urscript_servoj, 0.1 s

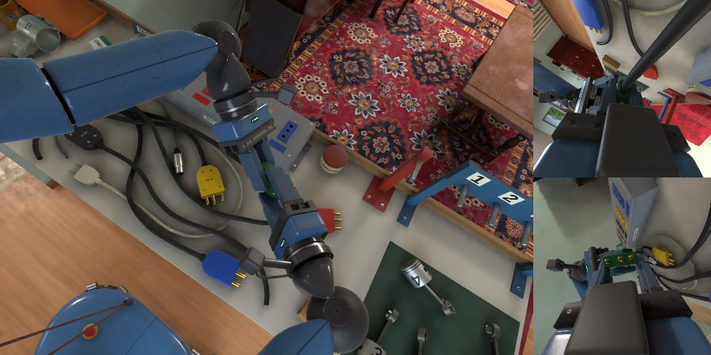R joints 12 7 89 69 -70 25, 591 -122 1022, 54 78 -31, -34 -13 -93, 49. L joints -15 48 35 49 -89 108, 600 -103 1011, -27 -71 -65, 94 -4 -35, 22. Torso joints 790. Camera 392 -179 1485, 40 15 -90, 58 -80 13
servoj([0.2047, 0.1153, 1.5519, 1.2006, -1.2230, 0.4351]) # right
rq_move(122) # right
servoj([-0.2679, 0.8300, 0.6029, 0.8623, -1.5544, 1.8768]) # left
rq_move(196) # left
set_torso([0.790])

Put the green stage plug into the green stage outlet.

servoj([0.2035, 0.1139, 1.5528, 1.2013, -1.2227, 0.4347]) # right
rq_move(70) # right
servoj([-0.2683, 0.8289, 0.6066, 0.8615, -1.5544, 1.8800]) # left
rq_move(233) # left
